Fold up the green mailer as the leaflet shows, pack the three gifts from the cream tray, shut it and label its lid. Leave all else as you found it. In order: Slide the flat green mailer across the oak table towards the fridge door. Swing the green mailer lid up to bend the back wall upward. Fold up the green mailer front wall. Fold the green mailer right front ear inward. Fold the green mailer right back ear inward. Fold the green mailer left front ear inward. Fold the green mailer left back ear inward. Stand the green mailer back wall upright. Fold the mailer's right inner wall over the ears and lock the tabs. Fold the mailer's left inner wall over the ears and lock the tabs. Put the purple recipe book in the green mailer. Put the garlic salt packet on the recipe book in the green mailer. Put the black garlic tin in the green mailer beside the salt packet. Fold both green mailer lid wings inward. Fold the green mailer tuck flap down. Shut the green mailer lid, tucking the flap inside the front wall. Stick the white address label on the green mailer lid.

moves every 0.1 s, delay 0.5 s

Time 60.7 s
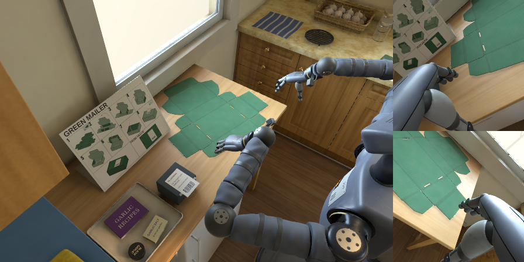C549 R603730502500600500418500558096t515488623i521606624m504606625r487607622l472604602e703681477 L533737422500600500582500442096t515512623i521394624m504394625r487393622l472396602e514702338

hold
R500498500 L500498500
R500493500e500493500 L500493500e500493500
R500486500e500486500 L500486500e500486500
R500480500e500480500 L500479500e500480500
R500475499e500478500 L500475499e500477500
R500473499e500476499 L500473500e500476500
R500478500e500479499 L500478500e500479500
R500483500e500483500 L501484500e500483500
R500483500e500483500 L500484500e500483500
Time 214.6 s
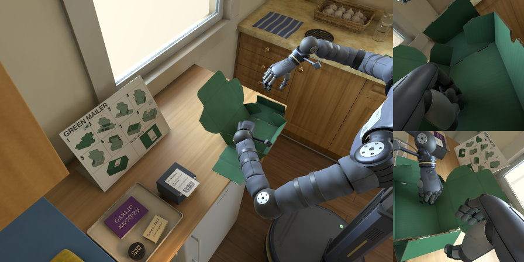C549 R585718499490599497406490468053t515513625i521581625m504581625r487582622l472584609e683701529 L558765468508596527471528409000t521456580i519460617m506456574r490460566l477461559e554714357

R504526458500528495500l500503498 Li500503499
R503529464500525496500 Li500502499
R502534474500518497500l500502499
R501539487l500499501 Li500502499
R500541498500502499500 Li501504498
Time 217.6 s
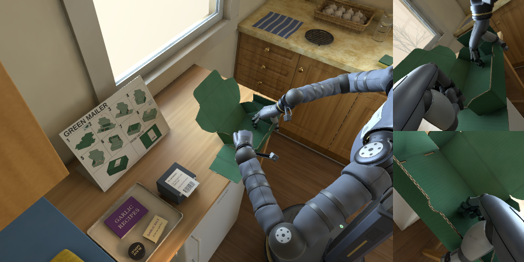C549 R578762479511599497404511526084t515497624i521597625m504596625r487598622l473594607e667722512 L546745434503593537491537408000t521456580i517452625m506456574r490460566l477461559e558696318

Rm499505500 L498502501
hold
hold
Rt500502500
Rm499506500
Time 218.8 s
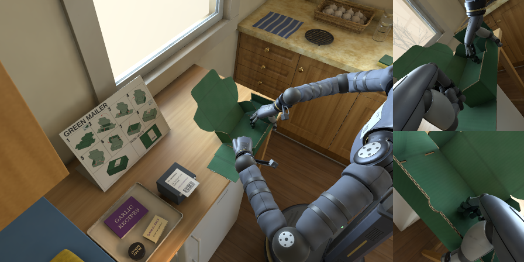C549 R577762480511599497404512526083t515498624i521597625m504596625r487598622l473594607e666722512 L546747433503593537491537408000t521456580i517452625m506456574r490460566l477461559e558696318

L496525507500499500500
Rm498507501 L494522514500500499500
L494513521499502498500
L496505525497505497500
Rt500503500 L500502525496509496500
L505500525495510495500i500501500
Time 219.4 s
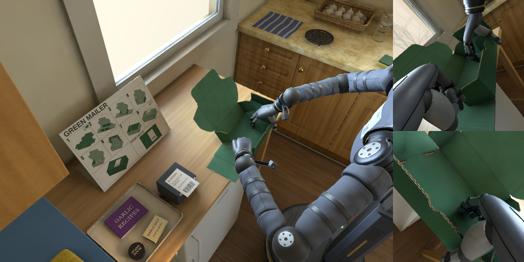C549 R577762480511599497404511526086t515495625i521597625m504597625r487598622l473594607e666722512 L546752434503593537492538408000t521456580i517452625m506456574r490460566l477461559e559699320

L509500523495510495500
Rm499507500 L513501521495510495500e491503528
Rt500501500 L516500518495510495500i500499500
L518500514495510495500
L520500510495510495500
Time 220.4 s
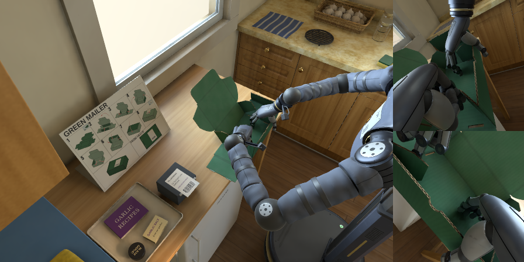C549 R577762480511599497404511526083t515498624i521597625m504597625r487598622l473595607e666722512 L556755453526594520469527409000t521456580i518454624m506456574r490460566l477461559e551708347

L498501501500499500500i499496501
L487501501503494502500i499496501
L475502499506490505500i499495501
Rt500502500 L469502493507487506500
L470502486507486506500
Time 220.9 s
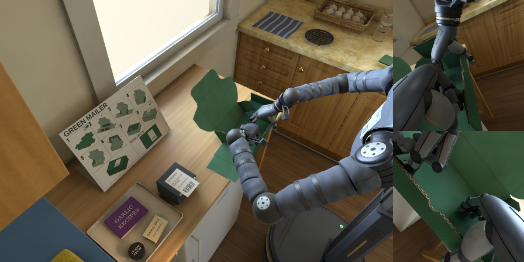C549 R577762480511599497404511526086t515496624i521597625m504597625r487598622l473595607e666722512 L562754453531594513462524411000t521456580i518454624m506456574r490460566l477461559e551708350

L475502480506486507500
Rm500507500 L481501475506486506500i500498501e508489462
L484498474506486503500
L485496475506486497500i500499500
Rt499500501m499507501 L480491480506486488500
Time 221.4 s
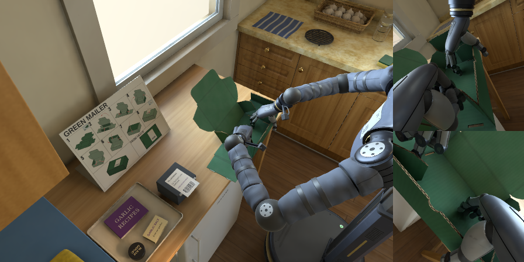C549 R577762480511599497404511526084t515497624i521597625m504597625r487598622l473595607e666722512 L551755450521594526476531408000t521456580i517453624m506456574r490460566l477461559e553708341

L475488487505486480500
Rm499507501 L472489495505487476500i500501500
L473493501505488474500i500502499
L474497506504489474500i500502500
Rt500502500 L476499509503489474500i500499500
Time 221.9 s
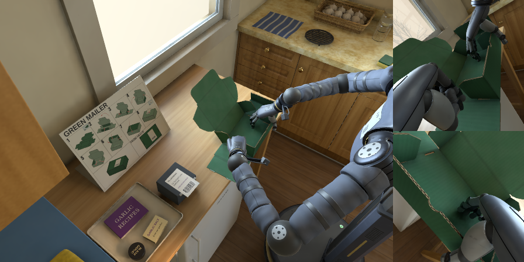C549 R577762480511599497404511526084t515497624i521597625m504597625r487598622l473595607e666722512 L541752438513591540501540409000t521456580i517452624m506456574r490460566l477461559e558703324

L480501510501489474500i500500501
L484502508499488474500i500499500
L487502507498488474500e495497508
Rt500501500 L489502506497489474500
L491503505496489474500
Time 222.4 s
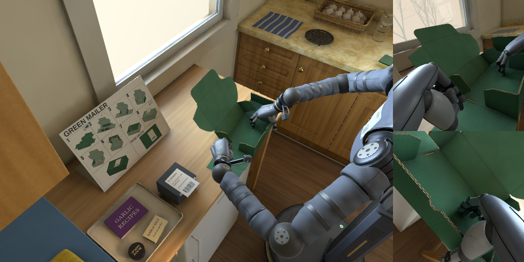C549 R577762480511599497404511526086t515496625i521597625m504597625r487598622l473595607e666722512 L529747438542574553540538416000t521456580i517453624m506456574r490460566l477461559e559708327

L492504504495489474500
L493503504495489474500
L493503504495489474500
L494503504495489474500
L493503503495489474500
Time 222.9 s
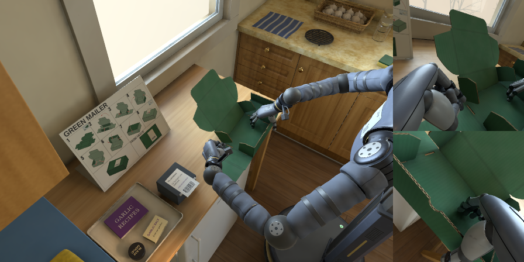C549 R577762480511599497404511526084t515497625i521597625m504597625r487598622l473595607e666722512 L524747441560550562568508427000t521456580i518454624m506456574r490460566l477461559e556708332

L494503503495489474500e493490502
L495503503495489476500e493490502
Rt501500500 L496502503497493485500
hold
hold
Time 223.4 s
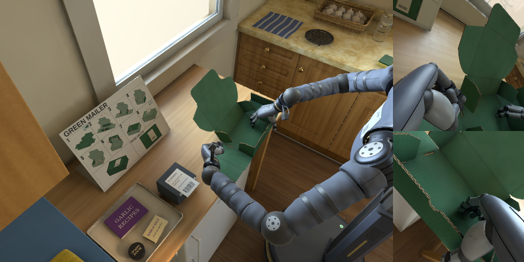C549 R577762480511599497404511526084t515497624i521597625m504597625r487598622l473595607e666722512 L521747443565525572575467443000t521456580i518454624m506456574r490460566l477461559e554705334

hold
Lt501485508i502492503m500503504
Rt499500500 Lm499498509
Lt500492512i502492502m499496510
Lt498512519i501488502m499495510
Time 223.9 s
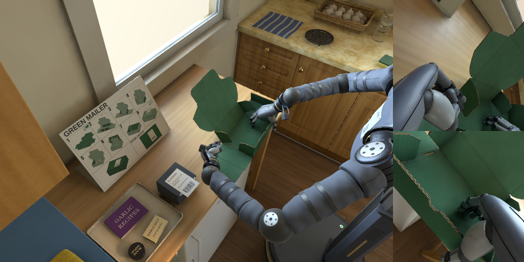C549 R577762480511599497404511526084t516497624i521597625m504597625r487598622l473595607e666722512 L520747444562514577571448453000t521456580i518454624m506456574r490460566l477461559e552703334

Lt498521520i501487501m500494510
Lt500519518i501484502m500493510
Lt501523515i500488500m500492510
Lt502522512i500490500m500491509
Rt500499500 Lt501523509i500489500m500490509
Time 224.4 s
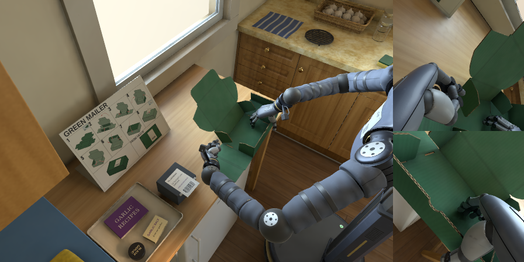C549 R577762480511599497404511526084t515497624i521597625m504597625r487598622l473595607e666722512 L520747444562514577571448452000t521448593i520440628m505453585r490460566l477461559e552703334

Lt500522506i500490500m500489508
Lt498521504i501490499m500488508
Lt498521501i501488499m499487507
Rt500501500 L499501503499500499500t498521498i501486498m499487506
Rm498507500 L499502511500498496500t498521496i501483496m499486505
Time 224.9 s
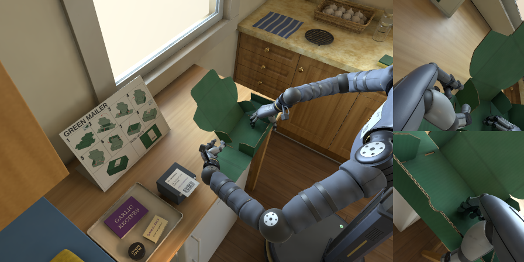C549 R577762480511599497404511526085t515497624i521597625m504597625r487598622l473595607e666722512 L520747444562514577571448452035t522483619i520424629m505442600r490460566l477461559e552703334

Rt499502500 L500503521501496494500t498517495i501485496m500488504
L501505526501495493500t498513495i501486495m500491504
L500504525501495493500t499510495i501484494m500493504
Rt500501500 L499503516501497495500m500495503
Lm500495503
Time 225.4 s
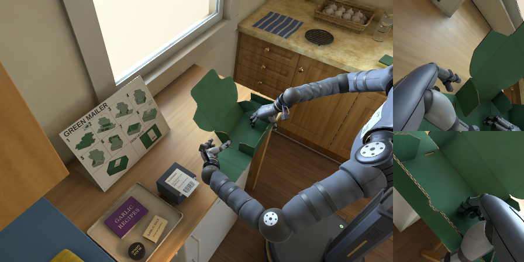C549 R577762480511599497404511526085t515496624i521597625m504597625r487598622l473595607e666722512 L520747445561513578570446453088t519516621i521404627m504422612r490460566l477461559e552703335

Rm499508501 Lm500495503
L499501501m500495503
Lm500495503
Lm500495502
Rt501500501 Lm500495502
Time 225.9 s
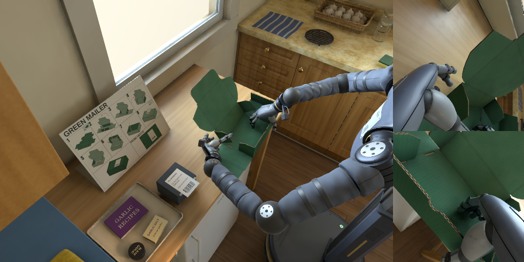C549 R577762480511599497404511526084t515497624i521597625m504597625r487598622l473595607e666722512 L520748455558505582568441456096t518528616i523383619m504410617r490460566l477461559e552706342

Lm500494502
Rt501500500 Lm500495502
Lm500495502
Lm500494501
Lm500494501
Rt499500500 Lm500494501
L499501501
Lm500498500
hold
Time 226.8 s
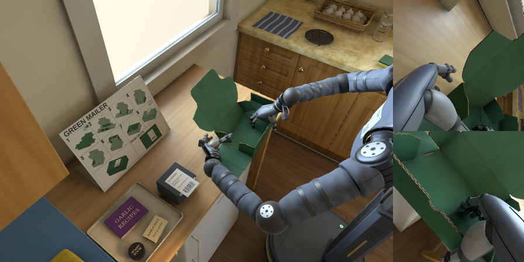C549 R577762480511599497404511526084t516497624i521597625m504597625r487598622l473596607e666722512 L520748455558505582568441456096t518528616i523383619m504396624r490460566l477461559e552706342

hold
hold
Rm500507501
hold
hold
Rt499501501
Rm499508501
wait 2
Rt500501500i500498500m499504500r500496500l500499500 L502501507
Rt501505501i500495501m500499500r500493500l500497501 L508500515
Rt501510501i500493501m500497500r500494500 L513500520
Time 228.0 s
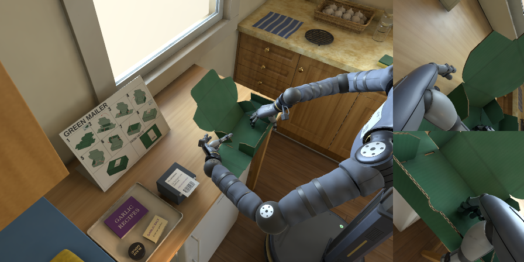C549 R577762480511599498404511526085t515496624i521597625m504597625r487598622l473596607e666722512 L521748455558505582568441456096t518528616i523383619m504389625r490460566l477461559e552706342

L516499520500500501500
Rt500506501i500498500m500498501 L515499512502499503500
Rt500501501i500501500m500499501 L514499501504500507500
Rt499498500 L514501494506500510500
Rt499499500i500502500m500500501 L513503493508500512500i499501500
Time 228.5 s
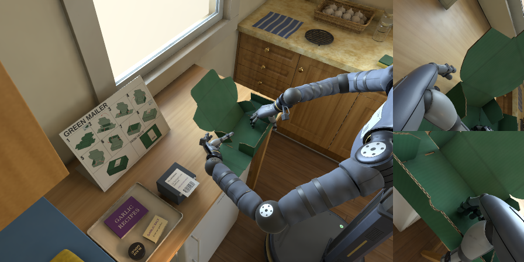C549 R577763480511599498404511526083t515496625i521593626m504597625r488593622l473591608e667722512 L523747458558505582568441456096t518529616i523383619m504389625r490460566l477461559e551706344

Rt499500500 L513505493509500514500i499501501
L512507493510500515500i499504502
Ri500502500 L510507494509500513500i499507504e526527493
L509506495506500508500i500508504
Ri500501500 L505503497503500504500
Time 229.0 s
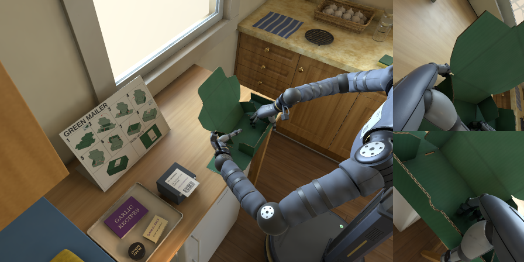C549 R577763480511599498404511526081t515498625i521592626m504597625r488591622l473590609e667722512 L531747460556507582574452453096t518529616i523382619m504389625r490460566l477461559e556712339

Rt500503501 Li501502501
Rt500504501i501500500m500499501 Li501496498
Rt500505501 L500501502i501491495
Rt500508501i500498500m500498501 Lt503502499i501490494
Rt500508501 Lt500503498i500492496
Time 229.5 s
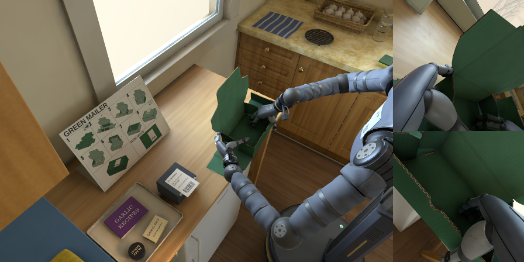C549 R577762480511599498404511526083t515496625i521592626m504597625r488591622l473590609e666722512 L537750457555507583582476448096t518529616i522387621m504389625r490460566l477461559e567723335

Li500493495
Rt500503500i500499500 Li499496497
Rt499500500i500501500m500499501 Li499503502m500502501
Rt499498500i500502500 Lt499500500i500506504m500503501
Rt499497500 Li500506504m500504501
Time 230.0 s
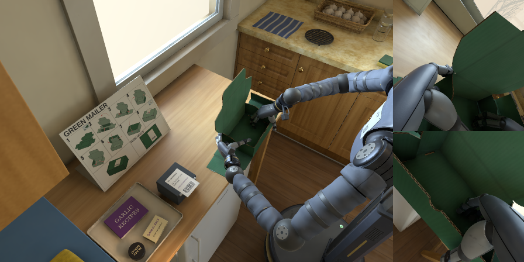C549 R577763480511599498404511526080t516499625i521592626m504597625r488591622l473590609e667722512 L538750456555507583582477448096t519529616i523381618m504389625r490460566l477461559e567723335

Ri500503500 Lm500505501
Li500504502m500505501
Li500505502
Rt500504501i500502500 Li500505502
Rt500505501i500501500 Li500502501m501502500
